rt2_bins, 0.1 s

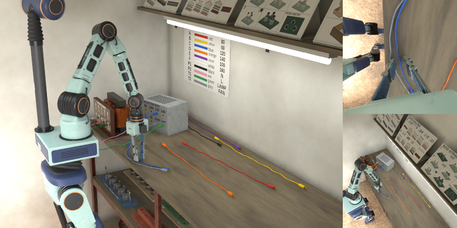R 343 25 30, 1 -5 -100, 95 32 -1, 28. Base. Camera -510 -1988 966, 43 84 -31, 89 -46 -1

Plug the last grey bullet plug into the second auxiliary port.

0 128 128 126 128 128 130 204 128 128 128
